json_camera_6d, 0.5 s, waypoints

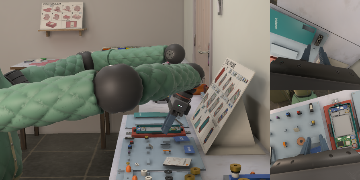R 106 136 1400, -42 89 19, 2 -20 98, 28. L 176 53 1724, 3 99 14, 99 -5 16, 28. Camera 1269, -3 -98 -19
{"right": {"position": [0.106, 0.136, 1.400], "rotation": [-0.908, -0.414, -0.067, 0.020, -0.201, 0.979], "gripper": 0.028}, "left": {"position": [0.176, 0.053, 1.724], "rotation": [-0.164, -0.136, 0.977, 0.986, -0.055, 0.158], "gripper": 0.028}}

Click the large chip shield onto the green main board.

{"right": {"position": [0.082, 0.160, 1.332], "rotation": [-0.740, -0.661, -0.125, 0.019, -0.206, 0.978], "gripper": 0.028}, "left": {"position": [0.176, 0.053, 1.723], "rotation": [-0.164, -0.136, 0.977, 0.986, -0.055, 0.158], "gripper": 0.028}}
